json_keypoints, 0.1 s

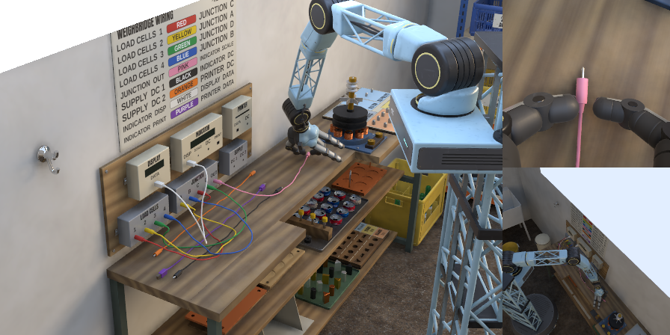R 339 -775 821, -22 -50 -84, -96 26 9, 13, tips 0 -19 158, 30 124 157, 0 17 160, -30 125 157. Base. Camera 536 1766 2041, 1 -89 -45, -100 -1 1
{"arm": {"points": [365.6, -715.2, 921.2, 355.1, -779.4, 819.1, 323.7, -771.0, 822.2], "thumb": [0.0, -19.4, 157.6], "index": [30.3, 124.4, 157.0], "middle": [0.0, 16.6, 159.8], "ring": [-30.3, 124.8, 156.8]}, "base": [0.0, 0.0, 0.000]}

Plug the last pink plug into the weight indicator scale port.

{"arm": {"points": [368.0, -718.2, 910.9, 357.7, -782.6, 808.9, 326.4, -774.2, 811.9], "thumb": [0.0, -19.1, 158.0], "index": [30.3, 124.7, 156.7], "middle": [0.0, 17.2, 160.3], "ring": [-30.3, 124.3, 157.8]}, "base": [0.1, 0.0, 0.000]}
